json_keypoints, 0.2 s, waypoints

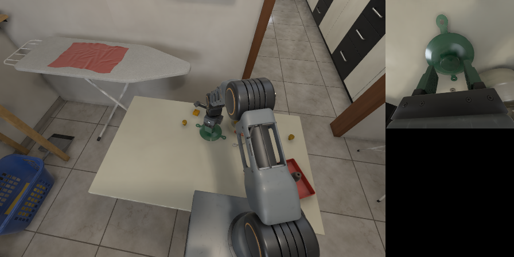R 552 161 57, 0 0 -100, 94 -35 0, 56. Base. Camera 11 177 812, 56 8 -83, 15 -99 0
{"arm": {"points": [552.3, 161.1, 176.8, 516.6, 174.3, 56.8, 588.0, 147.3, 56.8]}, "base": [0.0, 0.0, 0.000]}

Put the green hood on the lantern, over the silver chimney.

{"arm": {"points": [552.2, 160.7, 175.4, 516.9, 174.3, 55.3, 588.1, 146.9, 55.5]}, "base": [0.2, 0.0, 0.000]}
